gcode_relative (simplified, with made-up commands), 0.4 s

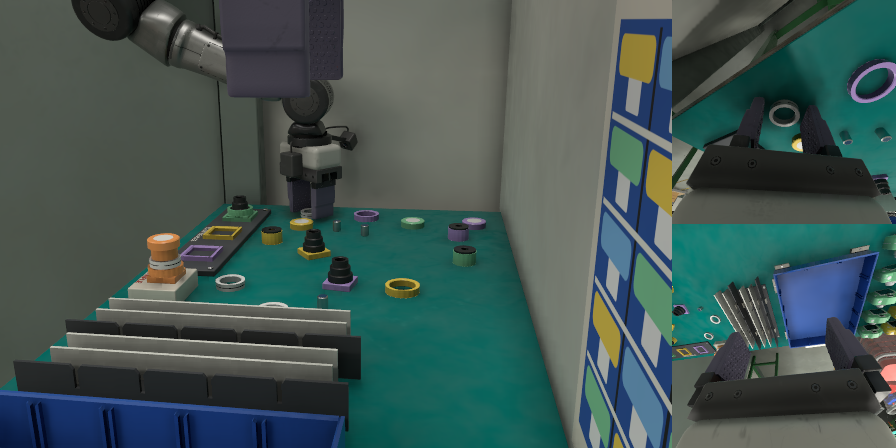R 385 -229 280, 0 0 -100, 0 -100 0, 94. L 259 441 16, 0 0 -100, 76 -65 0, 47. Base. Camera 467 -595 302, -15 95 -29, 99 16 -1

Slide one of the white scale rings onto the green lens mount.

T2 G91 G1 X-0.3 Y0.0 Z-1.6 A0.0 B0.0 C0.0 S24.8
